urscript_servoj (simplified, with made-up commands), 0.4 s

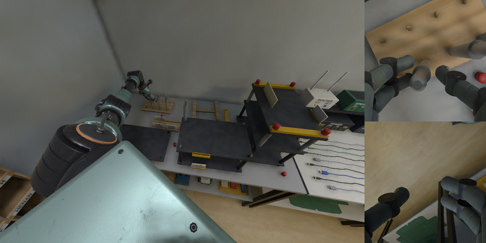R joints -40 12 130 0 -85 -70, 227 -301 812, 9 -15 -98, 21 97 -13, 36, tips 0 -27 145, 12 26 147, -12 26 147. L joints 35 50 37 48 -68 53, 529 710 919, 33 8 -94, 5 -100 -6, 23, tips 0 20 145, 12 -20 147, -12 -20 147. Torso joints 785. Base. Head 40 50. Camera 111 51 1542, 49 41 -77, 64 -77 0
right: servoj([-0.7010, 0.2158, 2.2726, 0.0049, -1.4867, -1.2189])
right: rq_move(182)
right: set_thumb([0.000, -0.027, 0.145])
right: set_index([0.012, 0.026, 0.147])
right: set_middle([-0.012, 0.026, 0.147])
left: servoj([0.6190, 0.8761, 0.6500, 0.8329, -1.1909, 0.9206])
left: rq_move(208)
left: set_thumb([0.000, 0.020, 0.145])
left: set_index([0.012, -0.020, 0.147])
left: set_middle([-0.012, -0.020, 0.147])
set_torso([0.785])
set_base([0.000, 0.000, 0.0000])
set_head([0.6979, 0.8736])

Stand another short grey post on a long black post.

left: servoj([0.6173, 0.8767, 0.6527, 0.8343, -1.1914, 0.9220])
left: rq_move(245)
left: set_thumb([0.000, 0.007, 0.141])
left: set_index([0.012, -0.010, 0.144])
left: set_middle([-0.012, -0.008, 0.144])
set_base([0.000, 0.000, 0.0002])
